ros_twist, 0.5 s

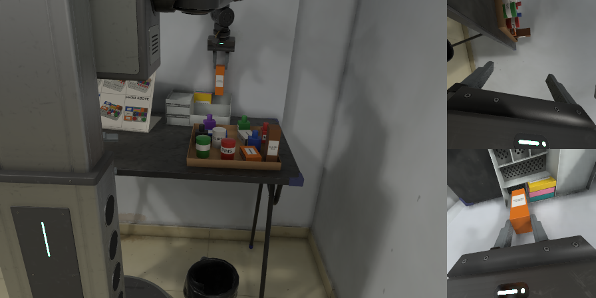R 727 -337 957, 26 -2 -97, 6 100 -1, 37. L 81 -56 826, 30 -95 -9, -30 -18 94, 110. Base. Camera -674 -302 1193, 91 -5 -41, -2 -100 6

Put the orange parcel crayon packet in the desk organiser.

right_twist: {linear: {x: 0.009, y: -0.001, z: -0.093}, angular: {x: 0.00, y: 0.00, z: 0.00}}
right_gripper: {position: 0.034}
left_twist: {linear: {x: 0.000, y: 0.000, z: 0.000}, angular: {x: 0.00, y: 0.00, z: 0.00}}
left_gripper: {position: 0.110}
cmd_vel: {linear: {x: 0.000, y: 0.000}, angular: {z: 0.000}}
